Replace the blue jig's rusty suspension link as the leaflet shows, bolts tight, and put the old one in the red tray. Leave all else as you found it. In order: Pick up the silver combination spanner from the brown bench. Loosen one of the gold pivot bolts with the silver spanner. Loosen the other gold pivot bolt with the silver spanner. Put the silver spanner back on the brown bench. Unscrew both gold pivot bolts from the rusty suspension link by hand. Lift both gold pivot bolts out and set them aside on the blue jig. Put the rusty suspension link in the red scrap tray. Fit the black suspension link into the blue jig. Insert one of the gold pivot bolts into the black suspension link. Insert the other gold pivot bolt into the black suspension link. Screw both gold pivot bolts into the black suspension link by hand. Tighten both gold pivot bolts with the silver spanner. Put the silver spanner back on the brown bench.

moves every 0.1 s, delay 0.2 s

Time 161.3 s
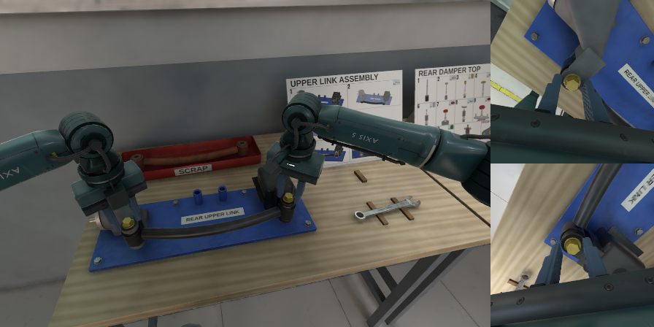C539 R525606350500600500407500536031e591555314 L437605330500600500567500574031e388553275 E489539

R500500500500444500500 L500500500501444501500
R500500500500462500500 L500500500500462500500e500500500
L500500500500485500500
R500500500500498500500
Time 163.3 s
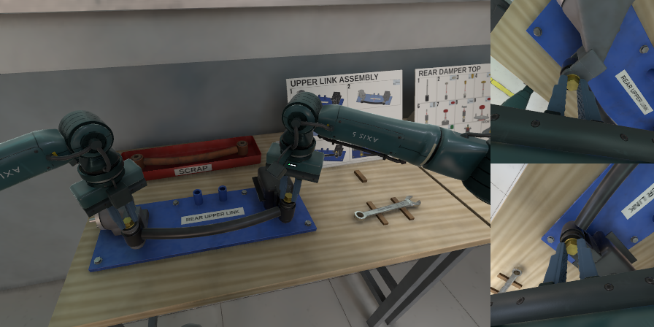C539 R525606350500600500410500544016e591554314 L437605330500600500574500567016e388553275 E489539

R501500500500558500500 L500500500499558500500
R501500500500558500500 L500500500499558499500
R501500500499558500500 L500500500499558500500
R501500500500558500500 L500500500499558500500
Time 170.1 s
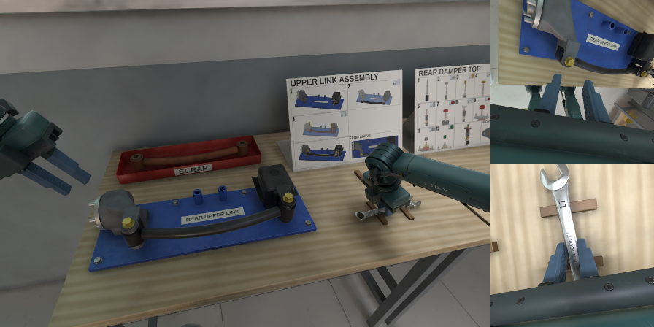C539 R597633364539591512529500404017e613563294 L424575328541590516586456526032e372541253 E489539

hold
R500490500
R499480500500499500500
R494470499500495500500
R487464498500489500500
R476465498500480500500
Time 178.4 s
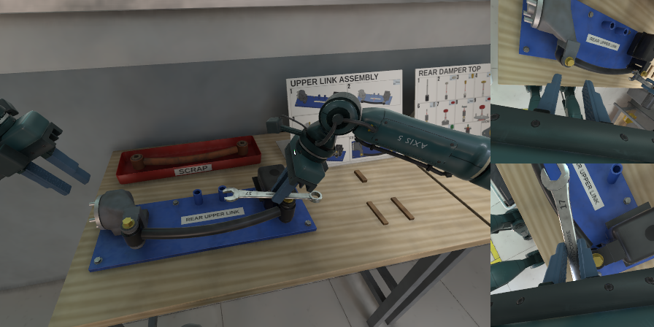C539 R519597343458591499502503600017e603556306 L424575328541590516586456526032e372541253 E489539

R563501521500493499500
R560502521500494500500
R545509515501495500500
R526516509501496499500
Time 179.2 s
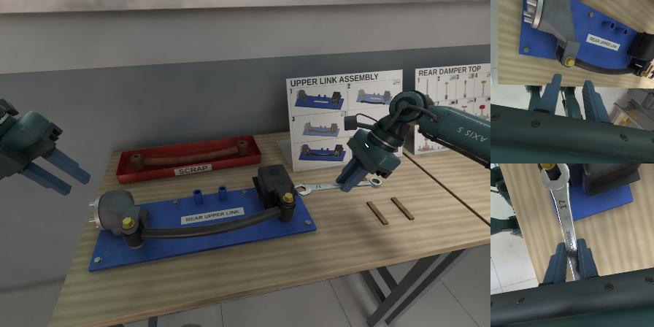C539 R557604357459591493488502599017e615554294 L424575328541590516586456526032e372541253 E489539

hold
hold
R499499497500502500500e503496497
R498498494500503500500e504495496
R496498495e503497497
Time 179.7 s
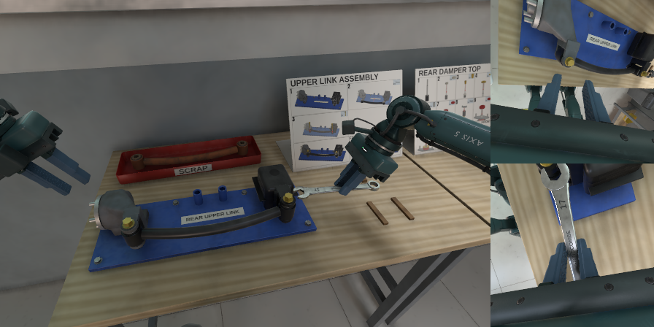C539 R557606357459591494488502599017e615555294 L424575328541590516586456526032e372541253 E489539

R494500497499501500500
R493500498
R493499497
R492499497
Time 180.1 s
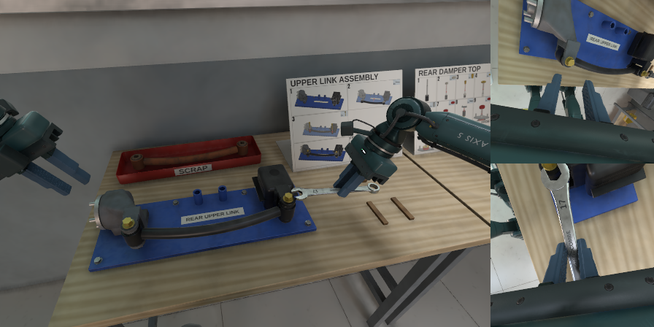C539 R555606355459591494491502600017e616554293 L424575328541590516586456526032e372541253 E489539

R490499496 L500500500
R491500497
R492500497
hold
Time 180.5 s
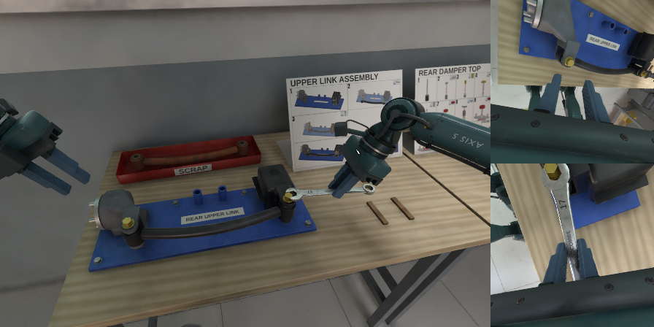C539 R552605353459591495492502600017e616554294 L424575328541590516586456526032e372541253 E489539

R498499499
hold
hold
R500499496500503501500
R500499492500508501500
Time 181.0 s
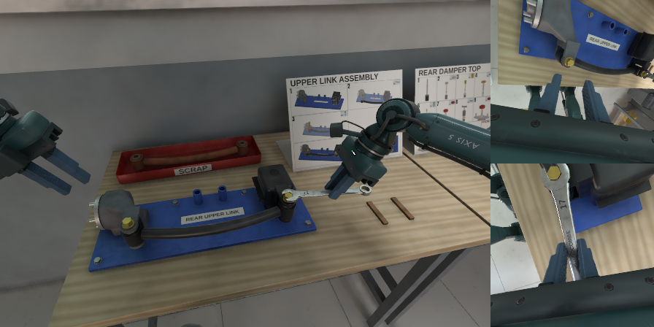C539 R550605353460591495492502600017e615554294 L424575328541590516586456526032e372541253 E489539

R500499486500512501500
R499499482500516501500
R498499480499517501500
R497499479499516501500
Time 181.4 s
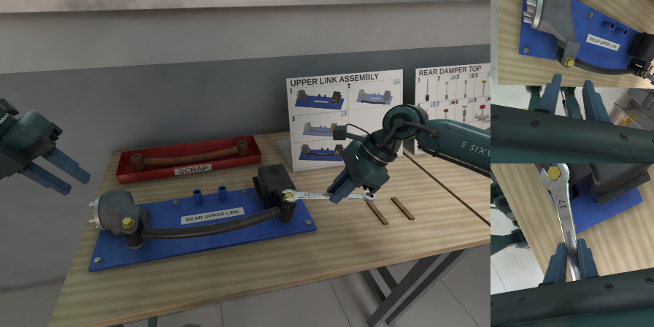C539 R550605349459591501506501600017e618553290 L424575328541590516586456526032e372541253 E489539

R495499479499515501500
R494500479498514501500
R494500481497510501500
R495500484497506501500
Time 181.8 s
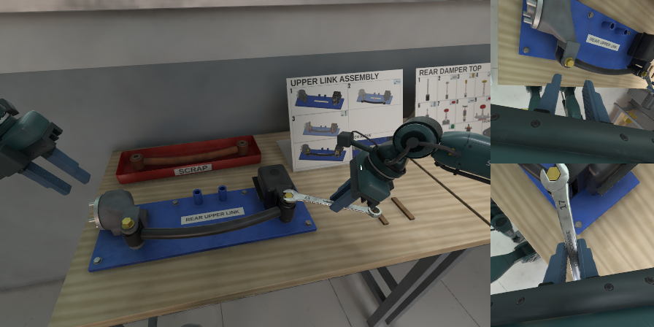C539 R549605343461591513530499595017e623550283 L424575328541590516586457526032e372541253 E489539

R495500486
R495500485
hold
hold
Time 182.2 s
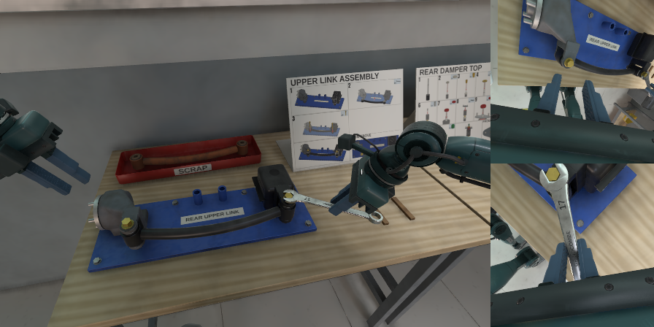C539 R548605341462591517537499593017e624549280 L424575328541590516586457526032e372541252 E489539

R497500491496497501500
R499500496496494501500
R500501499496494501500
R503501501
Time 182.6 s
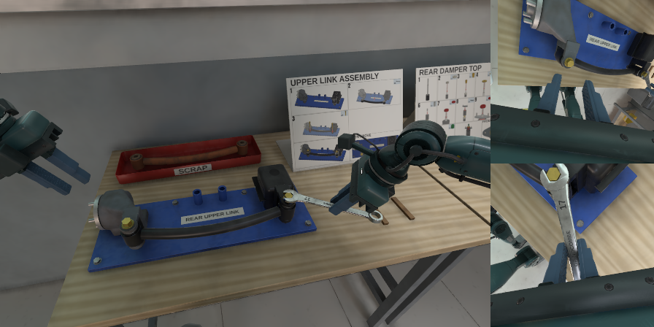C539 R548605341461591515535499594017e624549281 L424575328541590516586457526032e372541253 E489539

R510501501
R518498499
R522488498
R521479499501502500500
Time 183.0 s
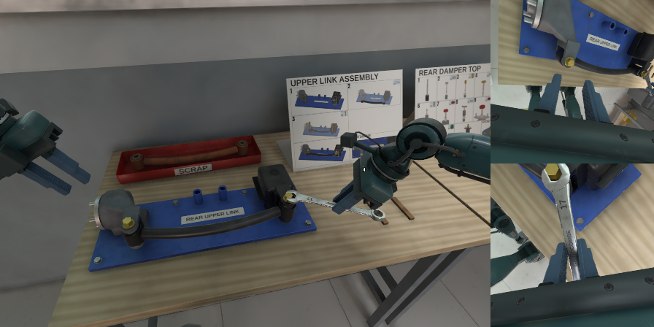C539 R552605342460591511531502595017e624550282 L424575328541590516586456526032e372541253 E489539

R519481505501513500500
R518490511500525500500
R518500515500533500500
R518506516500536500500
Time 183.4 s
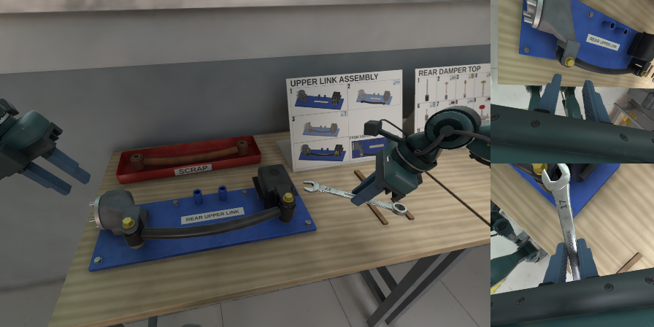C539 R561599344462591517544502590017e627546276 L424575328541590516586456526032e372541253 E489539

R519509516500538500500
R520509516500539500500
R520508516500539500500
R520508515500538500500
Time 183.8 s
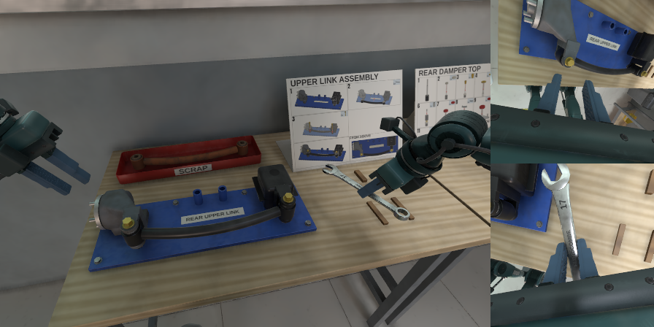C539 R569601351477591534585502553017e628545273 L424575328541590516586456526032e372541253 E489539

R520508514500538500500
R521509513501539500500e494506513
R521512511501539500500e493507514
R521515509500538500500e491510516
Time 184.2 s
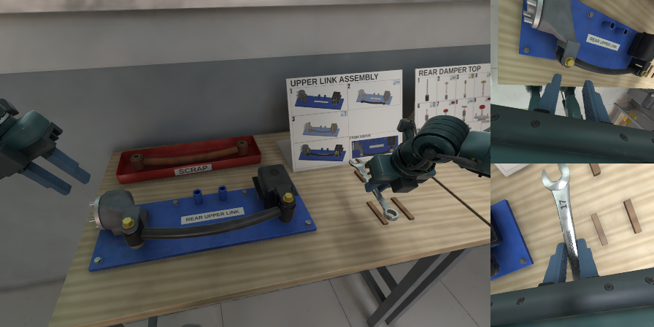C539 R578605358500591541600502497017e627548277 L424575328541590516586456526032e372541253 E489539

R522520507499539500500e490511517
R522521505500539500500e488512518
R521521504500538500500
R520521504500537500500
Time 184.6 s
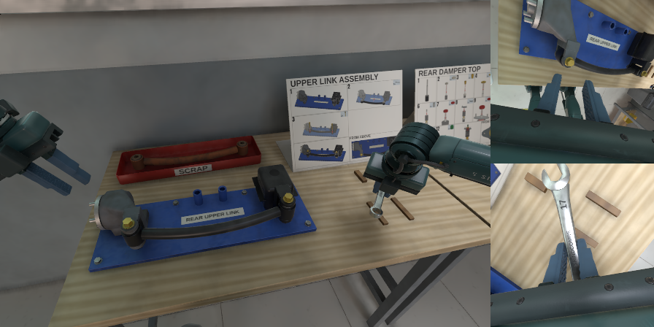C539 R586612361520591535585501448017e622552284 L424576328541590516586456526032e372541253 E489539

R517521503500533499500
R514520502500527499500
R508520501500516500500
R504520500500507500500
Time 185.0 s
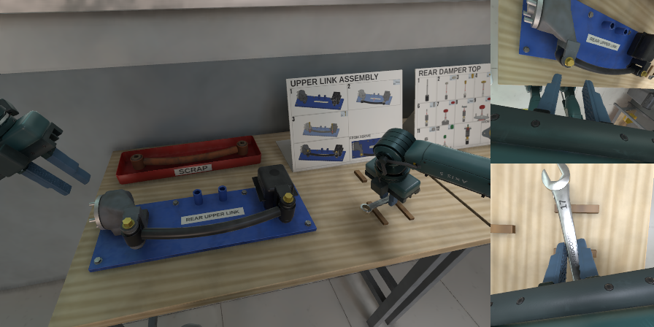C539 R596623363537591517540500408017e616558291 L424575328541590516586456526032e372541253 E489539

R501518500
R500514501
R500508500
hold
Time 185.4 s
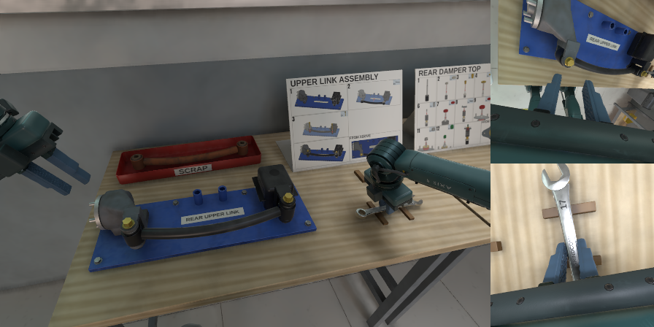C539 R597630363539591512530500405017e613562294 L424575328541590516586456526032e372541253 E489539

hold
hold
R500500500500501501523
hold
R500500500500500500500
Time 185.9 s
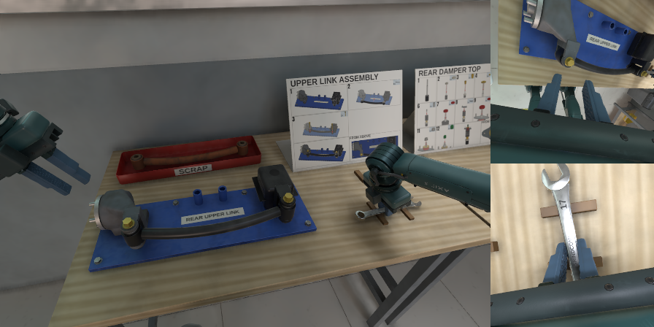C539 R597632363539591513530500405017e613563294 L424575328541590516586456526032e372541253 E489539

hold
hold
hold
R498496500
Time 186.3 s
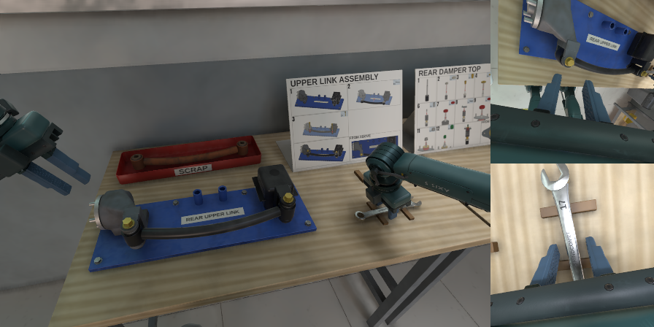C539 R597632363539591513530500404040e613563294 L424575328541590516586456526032e372541253 E489539

R495490499
R492481497
R489473496
R487466496500500500530
R486461496
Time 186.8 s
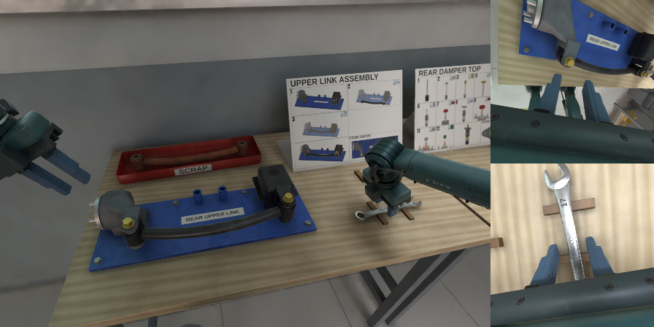C539 R595628363539591513530501404040e613561294 L424575328541590516586456526032e372541253 E489539

R487461496
R489465496
R492472497
R494482498
